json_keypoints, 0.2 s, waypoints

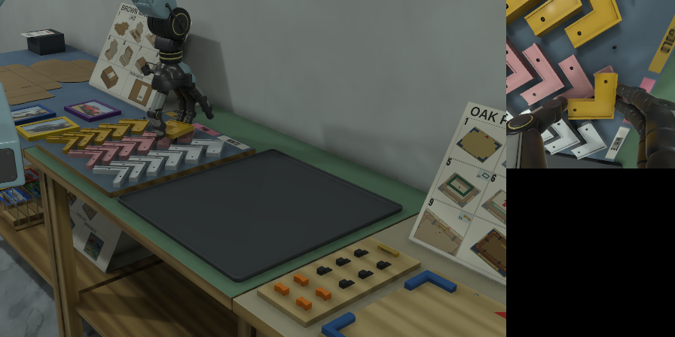R 603 492 58, 2 2 -100, 86 50 3, 82, tips 0 -53 176, 30 51 178, 0 52 178, -30 110 168. Base. Camera 117 -1204 693, 36 85 -40, 92 -39 1
{"arm": {"points": [600.2, 490.2, 178.1, 558.8, 466.8, 56.7, 646.4, 518.1, 59.5], "thumb": [0.0, -52.6, 176.0], "index": [30.3, 51.5, 178.0], "middle": [0.0, 52.3, 178.2], "ring": [-30.3, 110.1, 168.1]}, "base": [0.0, 0.0, 0.000]}

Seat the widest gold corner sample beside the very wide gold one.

{"arm": {"points": [600.7, 490.0, 198.1, 566.2, 470.5, 76.8, 640.6, 514.2, 79.4], "thumb": [0.0, -49.2, 175.8], "index": [30.3, 48.8, 178.0], "middle": [0.0, 48.9, 178.2], "ring": [-30.3, 108.0, 169.2]}, "base": [0.1, 0.0, 0.000]}
